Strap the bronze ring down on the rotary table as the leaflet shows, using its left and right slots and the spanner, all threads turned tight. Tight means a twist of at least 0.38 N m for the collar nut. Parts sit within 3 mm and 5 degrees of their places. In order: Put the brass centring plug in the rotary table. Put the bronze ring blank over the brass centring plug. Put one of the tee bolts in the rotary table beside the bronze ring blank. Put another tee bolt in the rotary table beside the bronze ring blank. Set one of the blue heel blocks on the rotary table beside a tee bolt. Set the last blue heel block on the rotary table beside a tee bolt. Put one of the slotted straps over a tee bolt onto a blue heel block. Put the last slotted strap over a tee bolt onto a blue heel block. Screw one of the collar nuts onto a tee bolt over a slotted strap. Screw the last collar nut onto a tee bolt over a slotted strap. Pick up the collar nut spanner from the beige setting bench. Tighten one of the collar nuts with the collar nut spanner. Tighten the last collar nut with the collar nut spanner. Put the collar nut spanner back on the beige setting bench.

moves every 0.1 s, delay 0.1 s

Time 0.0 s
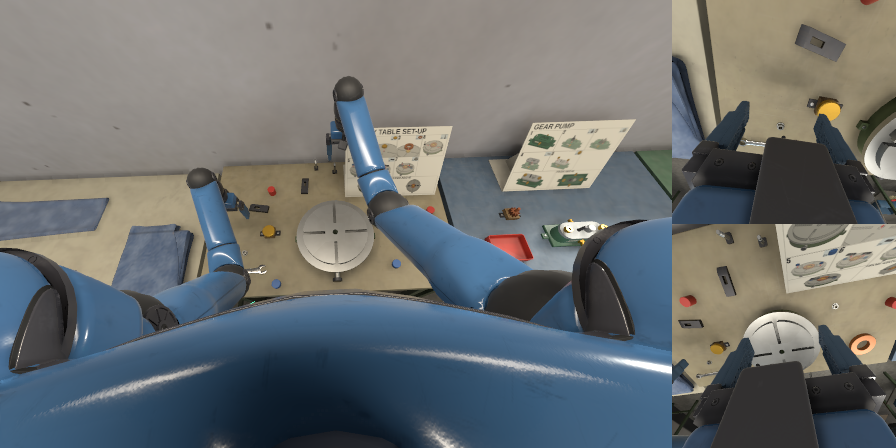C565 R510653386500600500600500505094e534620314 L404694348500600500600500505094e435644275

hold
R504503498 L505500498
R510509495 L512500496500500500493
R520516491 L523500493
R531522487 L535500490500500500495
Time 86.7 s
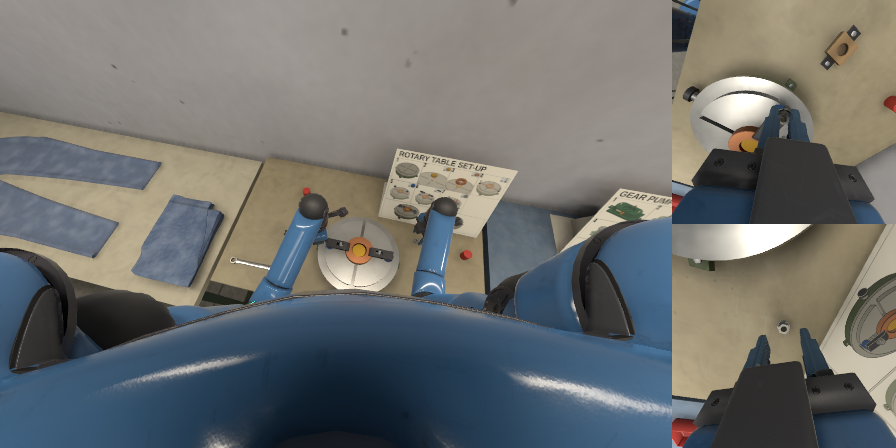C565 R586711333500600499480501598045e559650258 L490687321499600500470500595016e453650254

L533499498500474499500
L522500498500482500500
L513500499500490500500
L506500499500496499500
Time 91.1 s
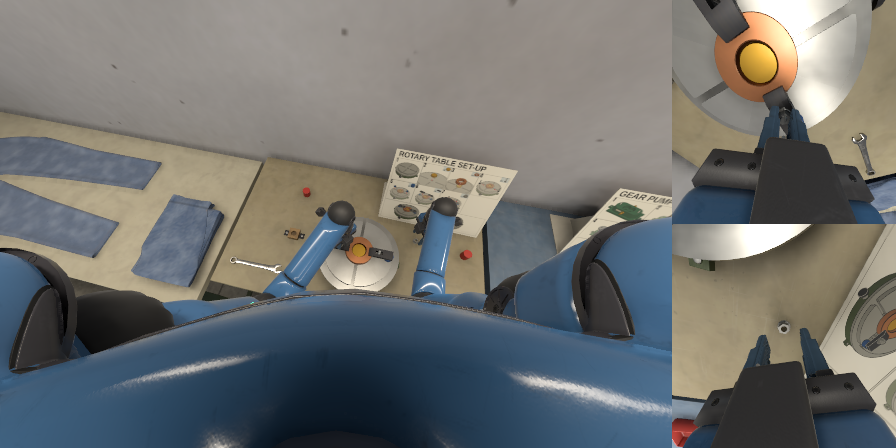C565 R586711333500600499480501598045e559650258 L506695320501600500416500446016e458649258

L500501501501552500500
L499501501501552500500
L499501501501548500511
L500501501501530500500
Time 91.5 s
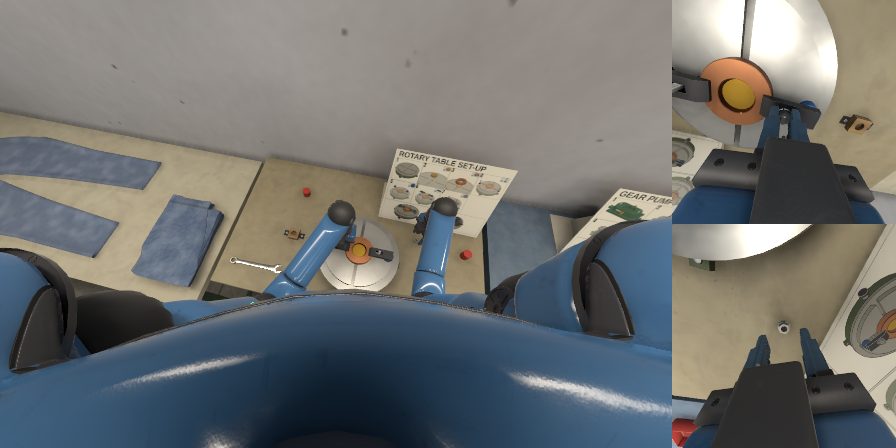C565 R586711333500600499480501598045e559650259 L506695320500600500403500523016e458649258

hold
L500500501500501500500
hold
hold
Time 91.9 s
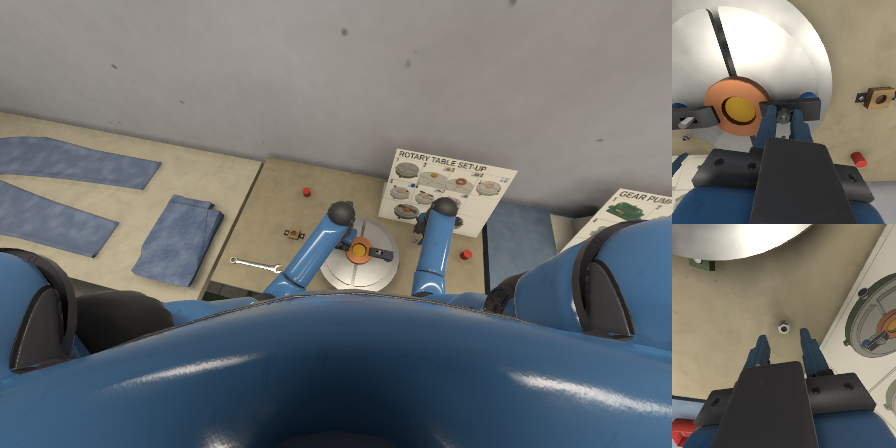C565 R586711333500600499480501598045e559650258 L506695320500600500412500548027e458649258

L500500500500496500500
L500500500500478500500
L500500500500459500500
L500500500500450500500
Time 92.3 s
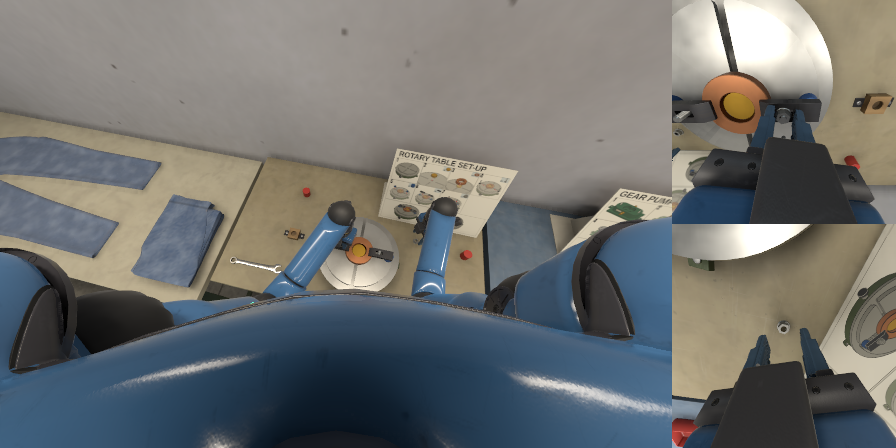C565 R586711333500600499480501598045e559650258 L506695320500600500406500535027e458649258

L500500500500448500500
L500500500500448500500
L500500499500448500500
L500499499500448500500
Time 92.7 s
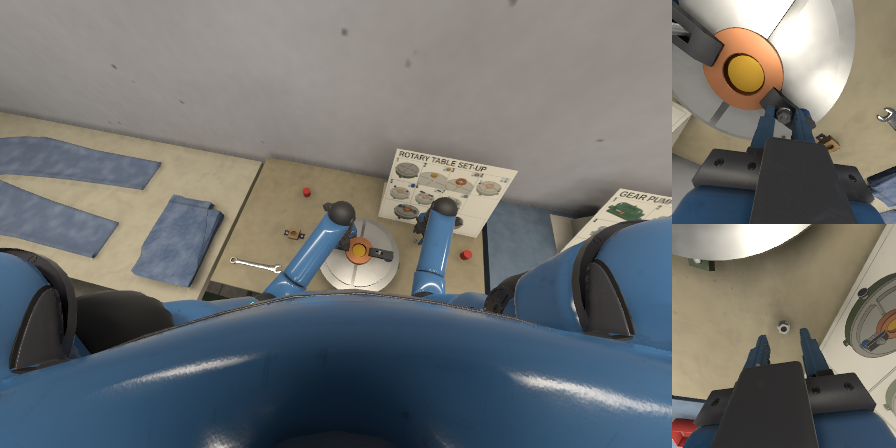C565 R586711333500600499480501598045e559650258 L506695321500600500409500459027e458649258

L499499500500448500500
L500500500500448500500
L500500500500449499500
L500500500500448499500
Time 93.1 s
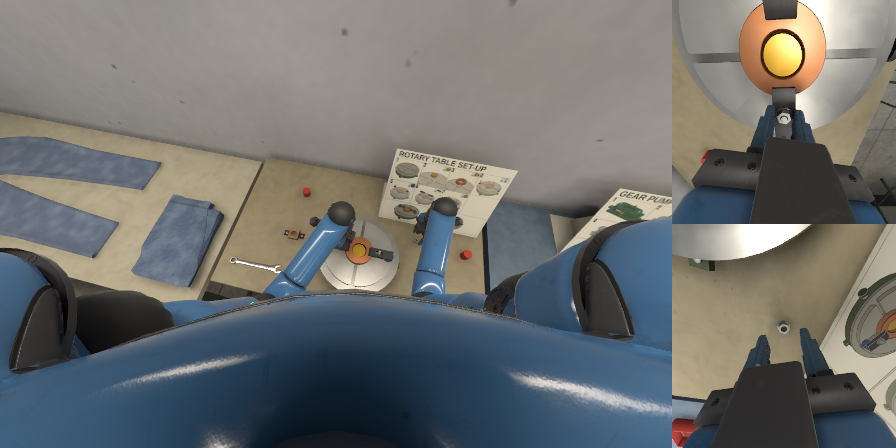C565 R586711333500600499480501598045e559650258 L506695320500600500466500406027e458649258

L500500500500448500500
L500499500500448500500
L500499500500448500500
L500500500499448499500
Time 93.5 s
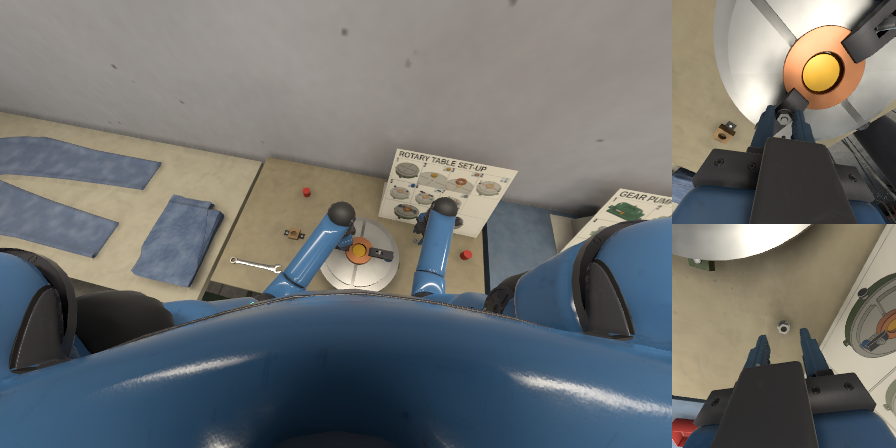C565 R586711333500600499480501598045e559650258 L506695320500600501543501410027e458649257

L500500500500449499500
L500500500500449500500
L500500499500448500500
L500500500500448499500
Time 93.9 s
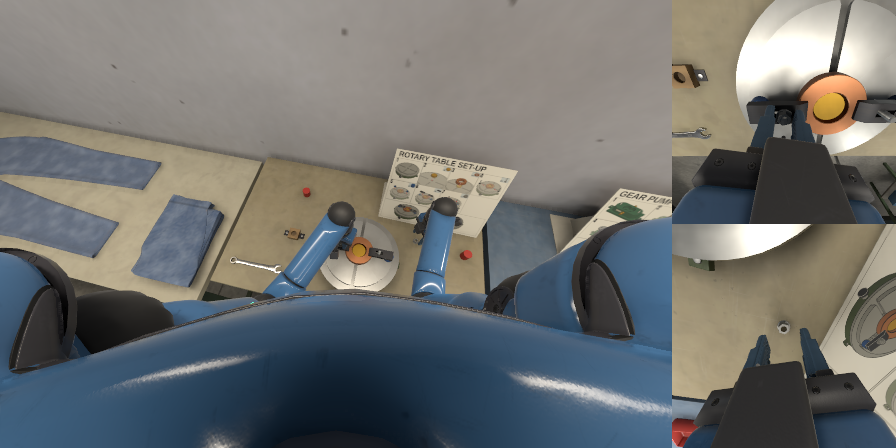C565 R586711333500600499480501598045e559650258 L506695321500600501595500467027e458649257

L500500500500448499500
L500499500499448500500
L500499500499448500500
L500500500500448500500
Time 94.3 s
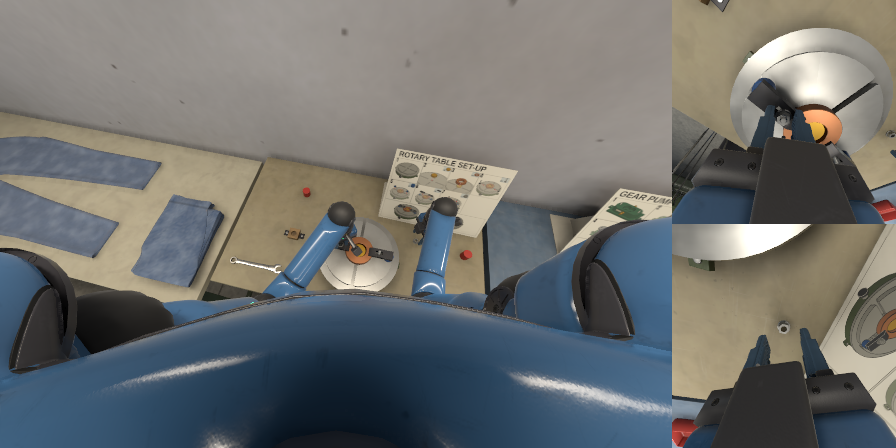C565 R586711333500600499480501598045e559650258 L506695321500600500589500545027e458649258

L499500500500449500500
L499500499500449499500
L500500499500448499500
L500500500500448500500
